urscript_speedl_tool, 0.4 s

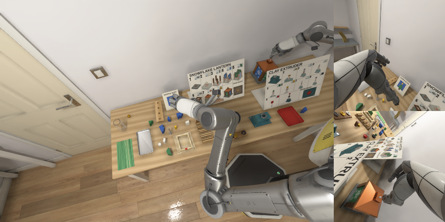R 642 816 853, -2 95 32, -100 0 -7, 27, tips 14 20 134, 17 81 135, 6 47 80, -11 44 71. L 4 595 406, 7 72 69, 97 11 -22, 104, tips 9 10 133, 25 -112 135, 7 -113 135, -11 -113 131. Base. Camera 1853, -13 86 50, 99 15 0

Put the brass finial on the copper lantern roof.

speedl(in_tool([0.069, 0.048, -0.161, 0.09, 0.12, 0.23]), a=5) # right
rq_move(188) # right
set_thumb([0.000, 0.000, 0.000]) # right
set_index([0.000, 0.000, 0.000]) # right
set_middle([0.000, 0.000, 0.000]) # right
set_ring([0.000, 0.000, 0.000]) # right
speedl(in_tool([-0.001, -0.001, 0.000, 0.00, 0.00, 0.00]), a=5) # left
rq_move(0) # left
set_thumb([0.000, 0.000, 0.000]) # left
set_index([0.000, 0.000, 0.000]) # left
set_middle([0.000, 0.000, 0.000]) # left
set_ring([0.000, 0.000, 0.000]) # left
set_base([0.000, 0.000, 0.000])
